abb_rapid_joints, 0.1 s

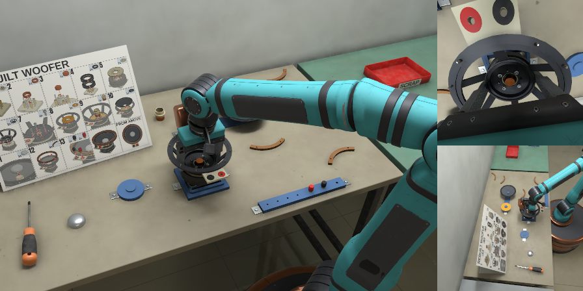R joints -39 -15 126 -3 64 29, 407 271 76, 11 2 -99, -21 98 0, 95. Camera -450 467 901, 72 -21 -66, -25 -97 3
MoveAbsJ [-39.5,-15.5,125.6,-3.2,64.2,28.7], vmax, fine, tool0;
g_MoveTo 95.0;

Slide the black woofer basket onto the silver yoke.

MoveAbsJ [-39.6,-15.9,125.4,-3.8,65.2,31.0], vmax, fine, tool0;
g_MoveTo 84.8;
